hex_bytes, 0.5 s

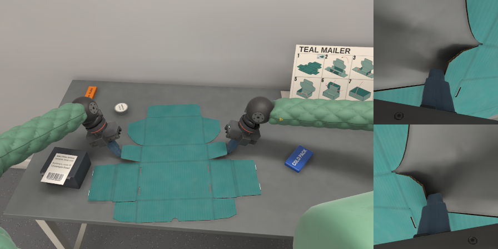R 143 907 727, -39 92 -2, 92 39 3, 0. L -257 906 714, 40 91 -13, 92 -40 3, 0. Base. Camera 933, -1 73 68, 100 1 0

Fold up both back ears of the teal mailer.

7FF5AF79491080E7F7FF47F5A577936DF7FA829FFF800800800
